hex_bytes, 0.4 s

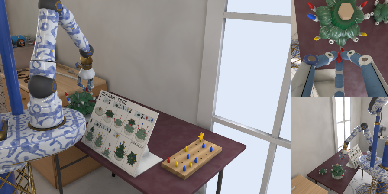R -336 545 1490, -11 95 29, 95 2 31, 9, tips 0 -13 146, 10 6 147, -11 6 146. Base. Camera 1514, 0 37 93, 100 -1 0

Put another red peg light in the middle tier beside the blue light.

7896E99F9806830802FFF800800800800800800800800800800800800
